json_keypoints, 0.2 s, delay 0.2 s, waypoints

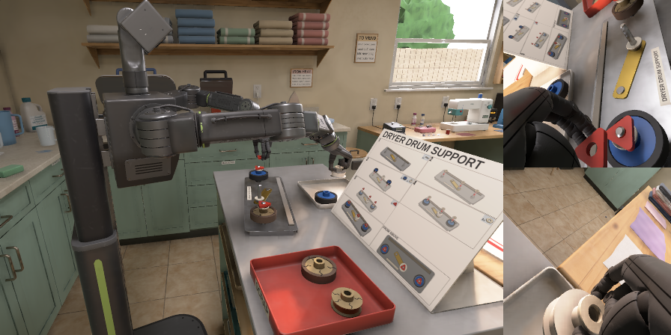R 719 -112 70, 0 0 -100, 99 -13 0, 10, tips 14 23 90, 15 55 91, 5 37 53, -8 34 49, -18 33 44. L 493 86 110, 0 0 -100, -13 99 0, 29, tips 13 -19 104, 19 -61 105, 5 -61 105, -9 -36 47, -18 -35 43. Base. Camera -36 -900 434, 42 85 -31, 90 -45 -1
{"right": {"points": [718.2, -111.3, 190.0, 703.7, -109.7, 70.0, 733.5, -113.6, 70.1], "thumb": [14.3, 23.5, 90.3], "index": [14.9, 55.1, 91.2], "middle": [5.3, 37.3, 53.4], "ring": [-8.1, 33.6, 49.1], "little": [-17.8, 33.2, 44.3]}, "left": {"points": [493.0, 86.1, 230.5, 489.7, 110.3, 110.5, 496.2, 61.7, 110.5], "thumb": [12.8, -19.1, 104.5], "index": [19.3, -60.7, 105.3], "middle": [5.3, -60.7, 105.2], "ring": [-8.7, -35.9, 47.3], "little": [-18.4, -35.1, 43.1]}, "base": [0.0, 0.0, 0.000]}

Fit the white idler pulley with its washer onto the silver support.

{"right": {"points": [660.8, -111.7, 209.7, 651.3, -112.8, 89.7, 671.2, -111.2, 89.8], "thumb": [15.5, 30.4, 87.5], "index": [15.8, 48.8, 88.8], "middle": [5.3, 37.8, 52.7], "ring": [-8.2, 33.7, 48.8], "little": [-17.6, 33.2, 43.5]}, "left": {"points": [493.3, 84.9, 230.6, 491.1, 101.8, 110.6, 495.6, 68.1, 110.6], "thumb": [13.3, -29.0, 102.5], "index": [19.1, -54.7, 104.3], "middle": [5.5, -55.8, 104.2], "ring": [-8.8, -36.1, 47.1], "little": [-17.9, -34.2, 42.9]}, "base": [-0.1, -0.2, 0.000]}
